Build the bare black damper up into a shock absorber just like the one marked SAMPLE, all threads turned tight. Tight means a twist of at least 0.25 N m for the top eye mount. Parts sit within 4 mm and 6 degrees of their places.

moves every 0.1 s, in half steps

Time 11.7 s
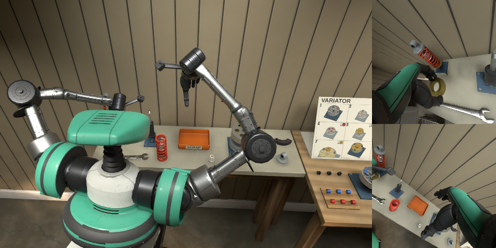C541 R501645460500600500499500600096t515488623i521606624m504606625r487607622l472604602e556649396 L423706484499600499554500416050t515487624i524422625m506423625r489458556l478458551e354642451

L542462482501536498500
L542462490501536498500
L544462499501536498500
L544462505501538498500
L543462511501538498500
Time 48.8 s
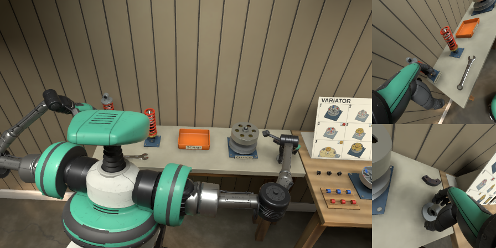C541 R617739467500600500557500582057t515510625i521581626m504584626r487584622l472586610e569686370 L395695471500600500443500418070t515495625i524411625m506410625r490460566l478461559e317693418

R498520499t500492499i500512500m500509499r500508500l501505499
Rt500490499i500513499m500508500r500510500
Rt500493500i500508500m500507500
Ri500502500l500501500
Rt500502500m499500500r500499500l499502500
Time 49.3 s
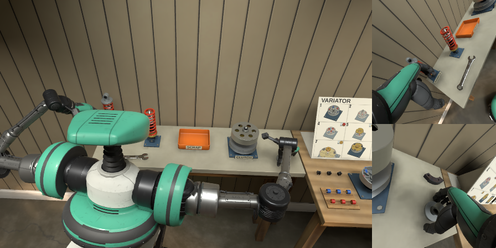C541 R617742467500600500558500582071t515504624i521591625m504589625r487589622l473589609e569687370 L395695471500600500443500418070t515495625i524411625m506410625r490460566l478461559e317693419

Rt500509500i500492500m500493500r500494500l499494500
Rt500513500i500489500m500488500r500488500l500488500
Rt500513500i500489500m500488500r500488500
Rt500510500i500488500m500489500r500489500l500497500
Rt500501500i500501500m500500499r500498500
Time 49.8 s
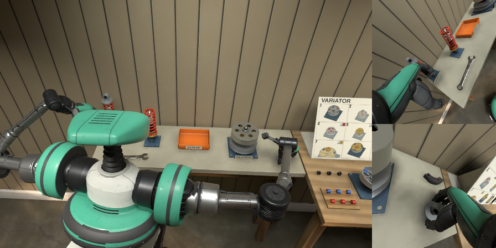C541 R617742467500600500558500582051t515514624i521580626m504580626r487578622l473578609e569687370 L395695471500600500443500418070t515495625i524411625m506410625r490460566l478461559e317693418

Rt500507499i500499500m500500499l500501500
Rt501514498i500497499m500499499
hold
R500488500t501514498i500491499m500493499r500497500l500497500
R500472500m500492499
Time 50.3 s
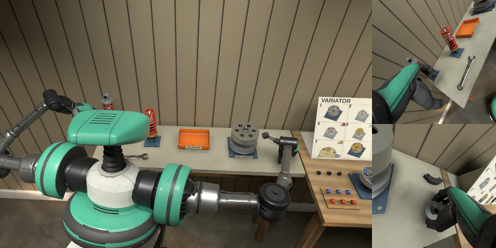C541 R617742467500600500558500582050t515516624i521581625m504581625r487577622l473579609e569687370 L395695471500600500443500418070t515495625i524411625m506410625r490460566l478461559e317693419

R500448500l500497500
R500424500
R494406500
R482396499
R461402500500496500500
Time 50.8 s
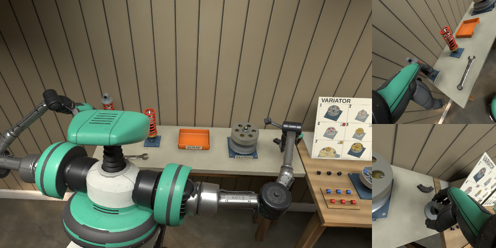C541 R614718467500600500557500582049t515516624i521580625m503580626r487574622l473576609e569684370 L395695471500600500443500418070t515495625i524411625m506410625r490460566l478461559e317693419

R436414498500488500500
R414434496500480500500
R400454497500476500500
R391470497499474502500
R387476498499474502500
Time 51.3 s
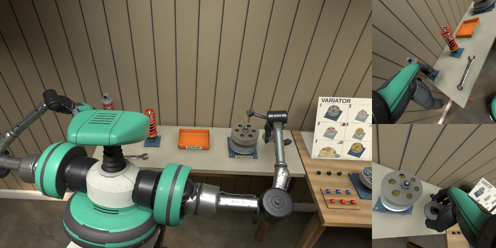C541 R593705466500600501542499591049t515516624i521580625m504580626r487574622l473576609e568683364 L395695471500600500443500418070t515495625i524411625m506410625r490460566l478461559e317693419

R389478496498476501500
R387480496499476502500
R387480498499476502500
R387480498499476502500
R388480502499476502500
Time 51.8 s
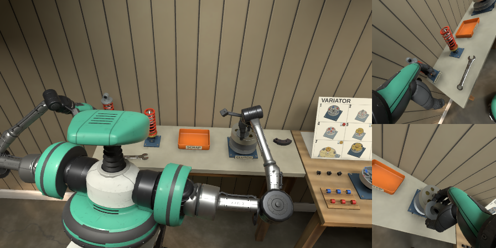C541 R560699465501600501519499598049t515516624i521580625m503580626r487574622l473576609e568682363 L395695471500600500443500418070t515495625i524411625m506410625r490460566l478461559e317693419

R388480508499476502500
R389480513499476502500
R390478517499476502500e504488555
R391478523499476502500t499514498m501493498e502482565
R394478528499476502500e500480570
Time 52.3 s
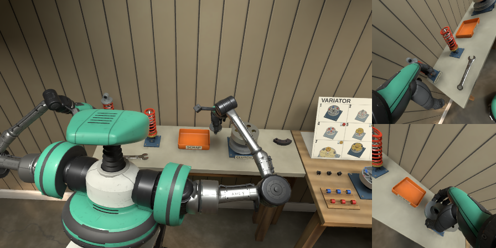C541 R530693470500600500497500600049t515516624i521580625m504580625r487574622l473576609e569680375 L395695471500600500443500418070t515495625i524411625m506410625r490460566l478461559e317692418

R396482533499476502500
R399480540500476500500
R398478542500476500500
R400480544500476500500
R399480546502476501500
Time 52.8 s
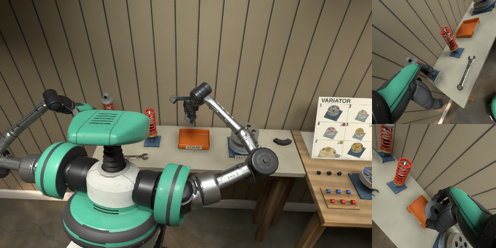C541 R505688480501600499477501597049t514516624i521580625m504580625r487574622l473576609e564675400 L395695471500600500443500418070t515495625i524411625m506410625r490460566l478461559e317693419

R401480547501478502500e458478584
R401480547501478502500t502514498i499492499e453476577
R401480547502478501500
R406480544502478501500
R412482543502482501500
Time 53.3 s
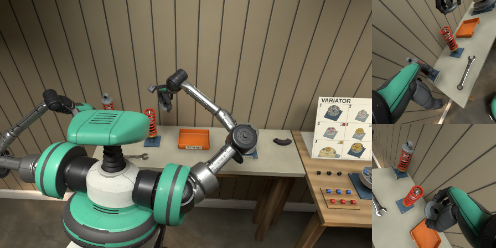C541 R476683494500600499455501589049t515515624i521580625m504580625r487574622l473576609e549669422 L395695471500600500443500418070t515495625i524411625m506410625r490460566l478461559e317693419

R422486538502486501500
R432492532502488501500
R446498525502488501500
R460506519502486501500
R476506512501490502500
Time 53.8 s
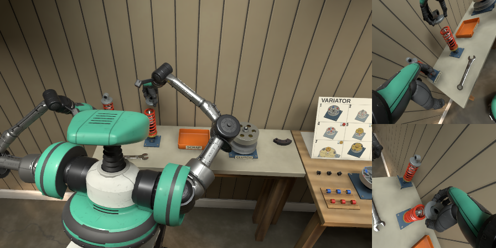C541 R461682501501600500445500584049t515515624i521580625m504580625r487574622l473576609e536667433 L395695471500600500443500418070t515495625i524411625m506410625r490460566l478461559e317693419

hold
R500498500
hold
hold
hold
R501500498
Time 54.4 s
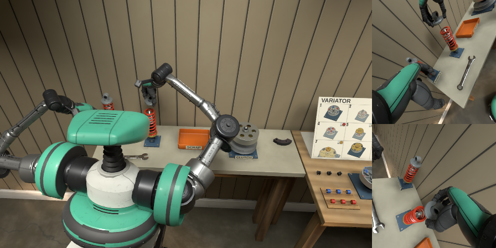C541 R459683502499600500444499583049t515515624i521580625m504580625r487574622l473576609e536668434 L395695471500600500443500418070t515495625i524411625m506410625r490460566l478461559e317693419

R499504496
R497506495501500498500
R497506495
R498506493
R498508493
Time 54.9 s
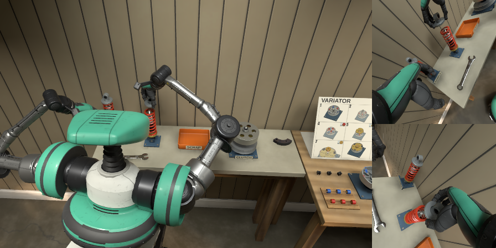C541 R459685500500600501444500583049t515515624i521580625m504580625r487574622l473576609e536668434 L395695471500600500443500418070t515495625i524411625m506410625r490460566l478461559e317693419

R497508495
R497506495
R498506493
R496508493
R498508493
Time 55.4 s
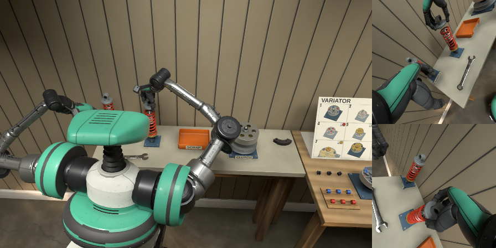C541 R458687499500600501444500583049t515515624i521580625m504580625r487574622l473576609e537669433 L395695471500600500443500418070t515495625i524411625m506410625r490460566l478461559e317693419

R498506493
R497506495
R497508495501498498500
R497508495
R497508495
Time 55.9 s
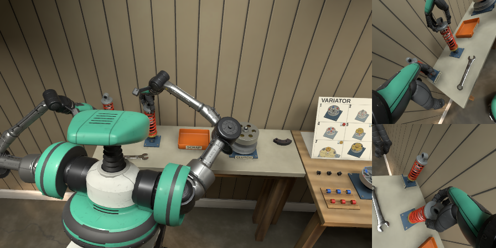C541 R457689498501600501443500582049t515515624i521580625m504580625r487574622l473576609e538670433 L395695471500600500443500418070t515495625i524411625m506410625r490460566l478461559e317693419

R499508496
R501508498
R501508498
R501510498
R500508500
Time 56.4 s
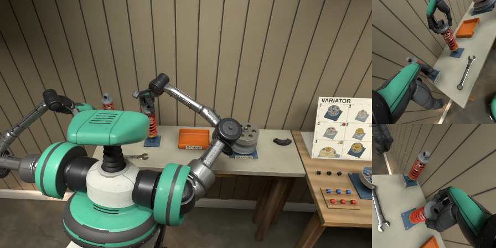C541 R457692498501600501443500582049t515516624i521580625m504580625r487574622l473576609e538671433 L395695471500600500443500418070t515495625i524411625m506410625r490460566l478461559e317693419

R501504498
R501498498
hold
hold
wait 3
R500498500502524501500
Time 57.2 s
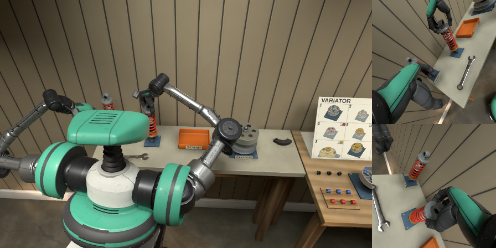C541 R457692497501600501443500582049t515516624i521580625m504580625r487574622l473576609e538671433 L395695471500600500443500418070t515495625i524411625m506410625r490460566l478461559e317693419

R500498500500550500500
R500500500500578500500
R499500502500600500500t500513498m500493499
R501500502500610500500
R501500502501604498500
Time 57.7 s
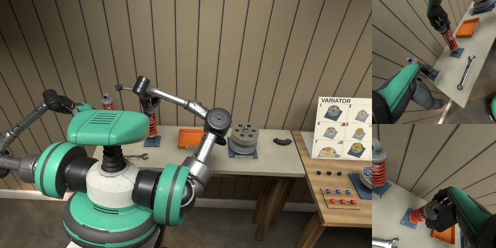C541 R457692498500600500515500599049t515516624i521580625m504580625r487574622l473576609e529662436 L395695471500600500443500418070t515495625i524411625m506410625r490460566l478461559e317693419

R502498501501566498500
R502498499501524498500
hold
hold
R491498477t499510499i500494500m500495500
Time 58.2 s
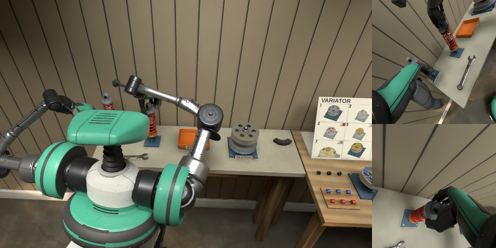C541 R457692498501600500543499590049t516516624i521581625m504581625r487574622l473576609e522659438 L395695471500600500443500418070t515495625i524411625m506410625r490460566l478461559e317693419

R486498457499498502500t499504500i500498500m500498500
R518498455t499497500i500497500m500498499l500501500
R553498462t500492501i499493500m500494499r501500500l500502500
R559498486t500493500i499491500m500497499r500502500l500503500
R544498520t500495500i500496500m500502500r500504500l500503500
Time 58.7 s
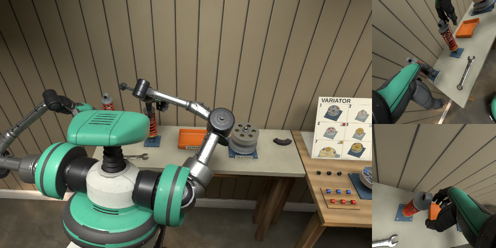C541 R465691492500600500543499590052t515515624i521583625m504582625r488575622l473577609e531660434 L395694470500600500443500418070t515495625i524411625m506410625r490460566l478461559e317693418

R510502550t500495500r500508500l501505500
R473504563m500501500r500508500l501505500
R435500560l500504500
R411498547l499504500
R403496533t515511502
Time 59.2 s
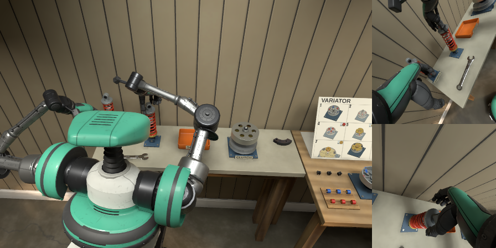C541 R456692504500600499542501591072t506497623i521584625m504583625r487584622l473584609e518660440 L396694470500600500443500418070t515495625i524411625m506410625r490460566l478461559e317693419

R415500517t514517501
R447502480t504507500
R486498451t499501500
R531496436t497498500e550486482
R562498437e575476468
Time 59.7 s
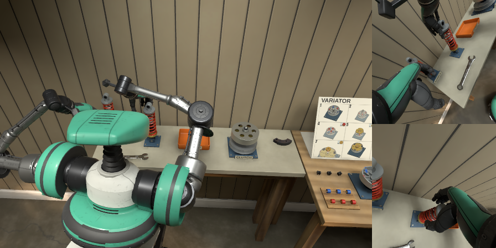C541 R446692499500600501542499591057t516512624i521584625m504584625r490591622l472586609e513657441 L395695471500600500443500418070t515495625i524411625m506410625r490460566l478461559e317693419

R586500448e591486460
R594500456m498490500r498486500
R582498480i497490500m498486499r500492500
R555498512i498488500m500495500r500498500
R515502545i499497500m500499500r500501500
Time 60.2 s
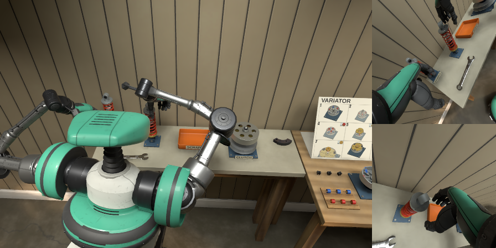C541 R468692494500600500542500591056t515510624i521582625m504581625r487582622l472586609e532657432 L396694470500600500443500418070t515495625i524411625m506410625r490460566l478461559e317693418

R477504564m500502500
R440502563i500501500m500502500
R417498551i500501500
R405496533t514510502
R412498521t516518502
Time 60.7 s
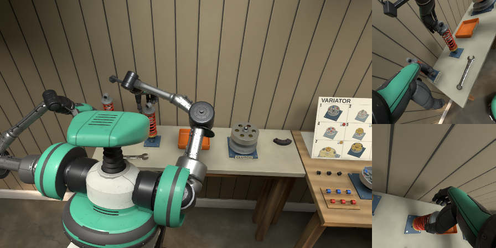C541 R449692506500600499542501591060t514508624i521583625m504583625r487584622l472586609e514657440 L395694470500600500443500418070t515495625i524411625m506410625r490460566l478461559e317693418

R441504487t505509500
R480498456t500501500
R525496436t498498500
R558498435
R584502447t498498500r499494500
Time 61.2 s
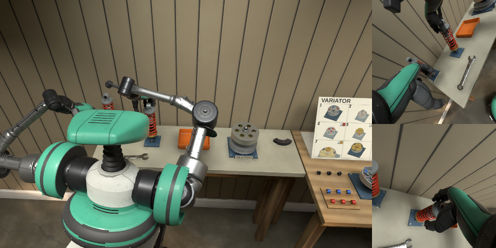C541 R452692496500600501541499591064t516511624i521586625m506595626r488595621l472586609e518656439 L395695471500600500444500417070t515495625i524411625m506410625r490460566l478461559e317693418

R594502456t499499500m498491500r498489501
R583500474i498491501m498486500r500491500
R561498505i499488501r500498500
R521500540i500496500m500499500
R484504562i500500499m501502500r500501500
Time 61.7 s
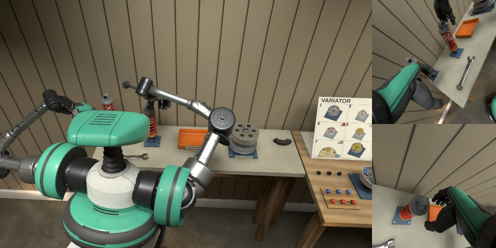C541 R467692497500600500542500591056t515510624i521581625m504582626r487583622l472586609e532658433 L395695470500600500443500418070t515495625i524411625m506410625r490460566l478461559e317693418

R446502565i500502500
R420498554
R404496535t511509502
R409498524t516518502
R438504492t506510500
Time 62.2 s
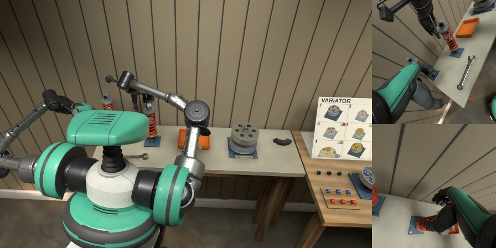C541 R446693506501600499542501591057t517511625i521584626m504583625r487584622l472586609e510657441 L395695471500600500444500417070t515495625i524411625m506410625r490460566l478461559e317693418

R473500460t501502500
R518496439t498498500
R554496434
R581500444
R595502452t499499500m498493499r498488500
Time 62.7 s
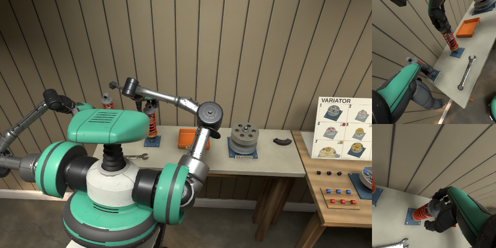C541 R456692495500600501542499591068t516511625i523594625m505593626r487587622l472586609e522656437 L395695472500600499443500418070t515495625i524411625m506410625r490460566l478461559e317693419

R586500471i498493500m498486499r500488500
R567498497i498487500r500497500
R537500510i500495500m500499500r500499500
Ri500499500m500501500r500502500
Ri501501500
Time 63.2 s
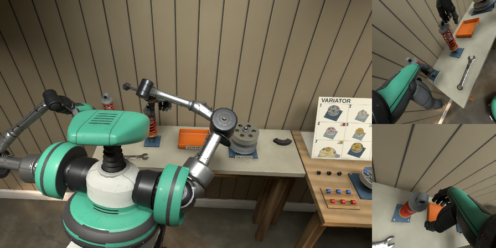C541 R468693493500600500542500591057t515510625i521582625m504582625r487583621l472586609e533658432 L395695471500600500443500418070t515495625i524411625m506410625r490460566l478461559e317693418

R500498500
Ri500501500
hold
R493500513t500505500i500495500m500495500r500495500l500495500
R483500535
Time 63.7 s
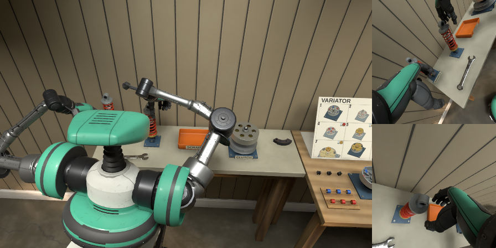C541 R467692495500600500542500591053t515512625i521580625m504581625r487581621l472583609e532658433 L395695471500600500443500418070t515495625i524411625m506410625r490460566l478461559e317693419

R460500550i500495500r500495500l500496500
R433498553t500504500i500497500m500497500r500497500l500497500
R412498545502502501500t504505500m500499500r500494500l500494500
R406498537504502501500t511519500i500496500m500499500r500495500
R425502518t506526498i500494499m500498499
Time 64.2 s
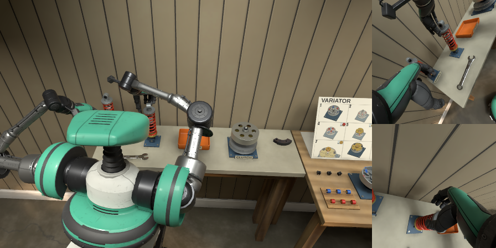C541 R450692505500600499543500590047t514514624i521576625m504577625r487574621l472576609e513657441 L395695470500600500443500418070t515495625i524411625m506410625r490460566l478461559e317693418

R454502486t502516498i500493499m500496500r500502500l500503500
R495498462t500496501i500503501m500500501r500503500
R534496447t500491502i500505501m500501501
R566498445
R590502447r498493500
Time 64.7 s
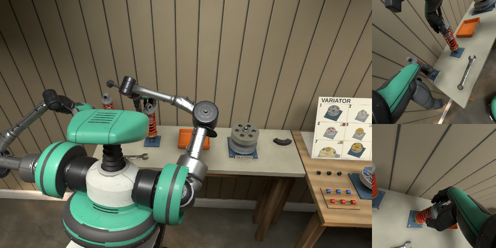C541 R453692498500600502542499591051t515518625i522579626m506588627r488587622l472579609e518657439 L395695472500600499444500417070t515495625i524411625m506410625r490460566l478461559e317693418

R595502454m498491499r498489500
R580500469i498490499m499486498r500492499
R547500502i498488499m500495499r500497499
R509502535i499497500m500499500r500498500
R469502554m500501500
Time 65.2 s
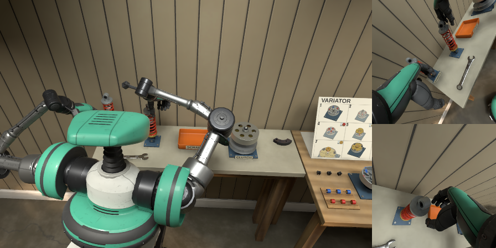C541 R466693497500600500543500590043t515517625i520575625m504575625r487576621l472579609e531659433 L395695470500600500443500418070t515495625i524411625m506410625r490460566l478461559e317693418

R435500558i501501500
R416498546t503502500m500501500
R404498537t511514501
R420500523t511521500i500501500
R448502493t504509499
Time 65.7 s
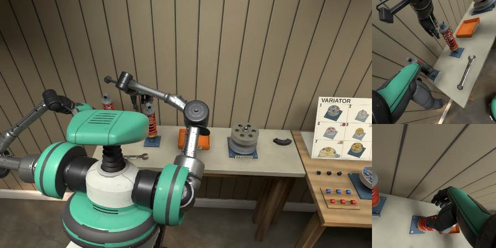C541 R445693506500600499543500590042t516519624i521576625m504576625r487576622l472579609e510658442 L395695471500600500444500417070t515495625i524411625m506410625r490460566l478461559e317693418

R488498466t501501500
R528498447t498497500
R562498444
R588502446t499498500r499493499
R595502452r498490500
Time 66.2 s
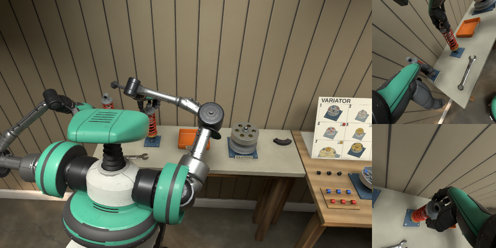C541 R458693496500600501542499591053t515517624i523587625m504585626r488580622l472579609e523657437 L395695472500600499443500418070t515495625i524411625m506410625r490460566l478461559e317693419

R583500466i498492500m499486499r500491499
R550500497i498487500m500494499r500497500
R515500531i499495500m500499500r500498500
R476502552i500499500m500501500r500501500
R442502557i500501500
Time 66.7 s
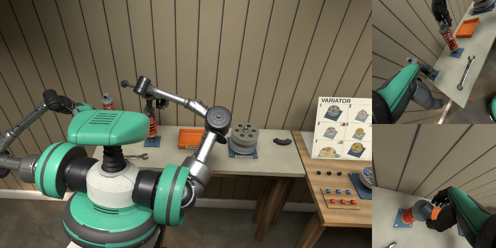C541 R464693500500600499543500590047t508513624i521575625m504575625r487577622l472579609e529659435 L395695471500600500443500418070t515495625i524411625m506410625r490460566l478461559e317693418

R417500549m500501500
R403498541t510511501i500501500
R416500528t513520501
R443504498
R483500469t502502500
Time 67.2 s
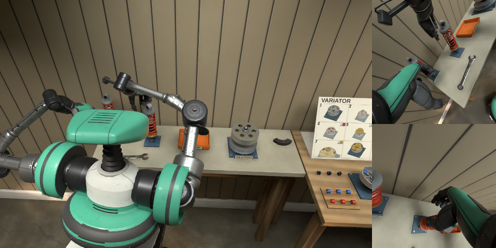C541 R444693505500600499543500590041t517520624i521576625m504576625r487577622l472579609e509658442 L395695471500600500443500418070t515495625i524411625m506410625r490460566l478461559e317693419

R522496448t499498500
R556496444
R584500447
R595502452r498489500
R586500462m499486498r499490499
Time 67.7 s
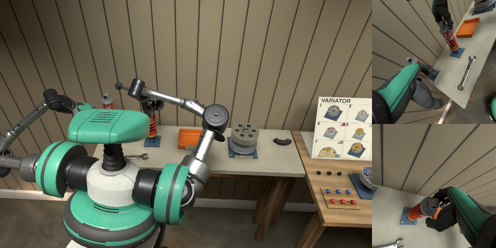C541 R462693494500600501542499591049t515518624i522584626m504579625r487579622l472579609e527658436 L395695471500600499443500418070t515495625i524411625m506410625r490460566l478461559e317693419

R558500490i498487499r500497500
R522500526m500499500
R481502549i500499500r501500500
R444502558
R442500532i501502500
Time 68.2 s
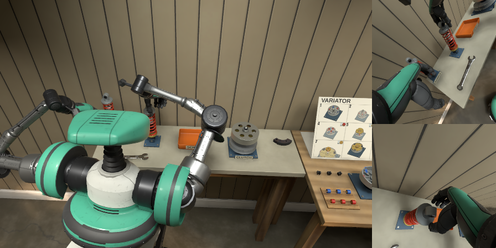C541 R461693501500600499542501591054t501506623i521575625m504576625r488576622l472579609e526659437 L396695471500600500443500418070t515495625i524411625m506410625r490460566l478461559e317693419

R460498494t510508501
R483498479t516515501i500501500
Rt513515500
Rt504505500i500496500m500497500r500496500l500496500
Rt500509499i500492499m500494499r500495500l500494500
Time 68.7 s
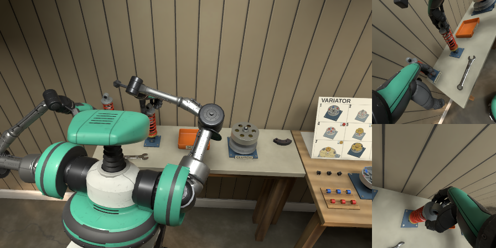C541 R457693499500600500543500590050t514513624i521578625m504578626r488575622l472577609e523658438 L395695471500600500443500418070t515495625i524411625m506410625r490460566l478461559e317693419

Rt498513499i500489499m500492499
R498500499500502500500t499523496i499485498m501491498
R499500498500504500500t501533492i499480496m501488497
R499500498500506500500t502534492
R501500498500510500500t502534491i499479495m500486496r500498500l500498500
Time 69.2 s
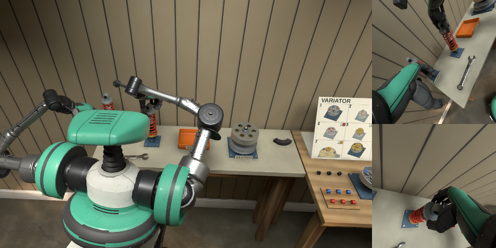C541 R457693499500600501546500589048t511514624i521577625m504577626r488571622l472573609e522658438 L395695471500600500443500418070t515495625i524411625m506410625r490460566l478461559e317693419

R501500498498516499500
R501500498498520499500e480476497
R502500499500524500500r500495499
R503500497500526500500t507534492e478480498
R505500497498530499500e472472495
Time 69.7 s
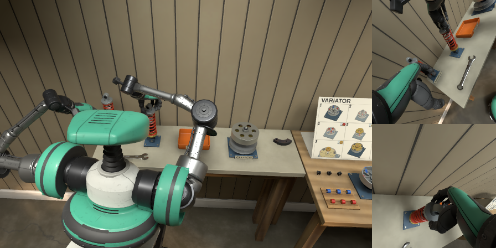C541 R457693499500600500562500578047t504515623i523576625m504578626r488569621l472572609e517654438 L395695471500600500443500417070t515495625i524411625m506410625r490460566l478461559e317693419

R505500495498534499500t512533493m500484496e469470494
R503498495500530500500e470476496
R501498496500522500500t514534492r500499500
R501498498500516500500t516534492i497479495r500501500e482488497
R501498498500498500500e499502502
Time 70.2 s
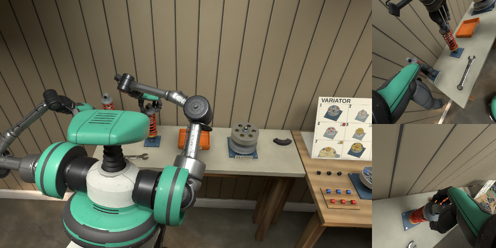C541 R457693499500600500575500566046t502515623i524576625m504576625r488568621l472572609e511648437 L395695471500600500443500418070t515495625i524411625m506410625r490460566l478461559e317693418

Rt518534492r500499500e508506502
Rt518534492m500486496r500497499
R498498499500504500500
R498498499t518534492r500499500
Rt515530494i497482496m501488497
Rt507513499i498492499m500495499
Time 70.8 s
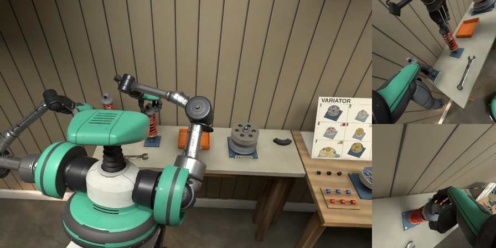C541 R457693499500600500573500569046t504515623i524576625m504576625r487567621l472572609e512649437 L395695471500600500443500418070t515495625i524411625m506410625r490460566l478461559e317693418

R498494499t500499500i500501500m500501500r500500499
R498478499t500499500i500501500r500501500l500501500
R500458500t500498500i500501500m500502500r500502500l500503500e488476489
R501434496t500498500i500502500m500502500r500503500l500504500e486458476
R504416493t504494500i499507500m500507500r500512500l500512500e486456474
